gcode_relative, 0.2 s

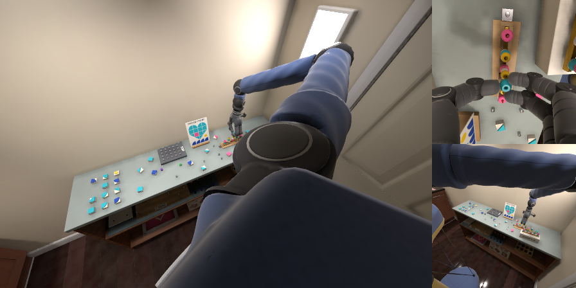R 403 -830 98, 1 9 -100, -84 54 4, 8, tips 0 -17 159, 15 15 160, -15 11 160. Base. Head -58 48. Camera 94 -79 879, 35 -57 -75, -85 -52 0

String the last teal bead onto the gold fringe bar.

G91 G1 X0.1 Y0.3 Z-13.1 A0.0 B0.0 C0.0 S3.7
